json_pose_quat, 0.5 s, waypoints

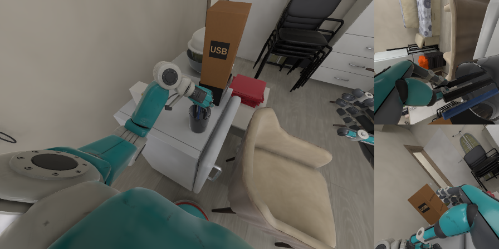R 306 -101 303, 18 97 16, 98 -20 10, 63, tips 10 -8 81, 14 69 82, 3 70 83, -8 70 80, -19 69 68. L 386 122 134, 58 -6 -81, 10 100 0, 2, tips 10 -24 82, 15 -34 83, 4 -38 83, -7 -26 42, -14 -26 38. Camera 107 35 427, 51 28 -81, 48 -88 0
{"right": {"position": [0.306, -0.101, 0.303], "rotation": [0.458, -0.476, -0.437, -0.610], "gripper": 0.063, "thumb": [0.010, -0.008, 0.081], "index": [0.014, 0.069, 0.082], "middle": [0.003, 0.070, 0.083], "ring": [-0.008, 0.070, 0.080], "little": [-0.019, 0.069, 0.068]}, "left": {"position": [0.386, 0.122, 0.134], "rotation": [0.307, 0.046, 0.950, -0.016], "gripper": 0.002, "thumb": [0.010, -0.024, 0.082], "index": [0.015, -0.034, 0.083], "middle": [0.004, -0.038, 0.083], "ring": [-0.007, -0.026, 0.042], "little": [-0.014, -0.026, 0.038]}}

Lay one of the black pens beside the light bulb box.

{"right": {"position": [0.305, -0.101, 0.303]}, "left": {"position": [0.386, 0.122, 0.160], "gripper": 0.000, "thumb": [0.011, -0.030, 0.080], "index": [0.015, -0.035, 0.082], "middle": [0.004, -0.034, 0.081], "ring": [-0.007, -0.026, 0.041], "little": [-0.014, -0.026, 0.037]}}
